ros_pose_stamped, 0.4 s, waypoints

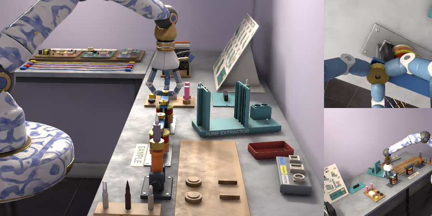R 418 443 88, 0 0 -100, 1 -100 0, 19, tips 0 -18 131, 16 8 132, -15 9 131. Camera 607 -996 525, -13 94 -31, 99 14 0
pose: {position: {x: 0.4185, y: 0.4429, z: 0.0881}, orientation: {x: 1.000, y: 0.006, z: -0.002, w: 0.001}}
gripper: {position: 0.0193}
thumb: {thumb_x: 0.0000, thumb_y: -0.0182, thumb_z: 0.1314}
index: {index_x: 0.0157, index_y: 0.0084, index_z: 0.1317}
middle: {middle_x: -0.0146, middle_y: 0.0086, middle_z: 0.1311}

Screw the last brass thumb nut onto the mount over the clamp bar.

pose: {position: {x: 0.4183, y: 0.4430, z: 0.0883}, orientation: {x: 0.999, y: -0.039, z: -0.002, w: 0.004}}
gripper: {position: 0.0225}
thumb: {thumb_x: 0.0000, thumb_y: -0.0212, thumb_z: 0.1308}
index: {index_x: 0.0160, index_y: 0.0094, index_z: 0.1321}
middle: {middle_x: -0.0158, middle_y: 0.0087, middle_z: 0.1315}
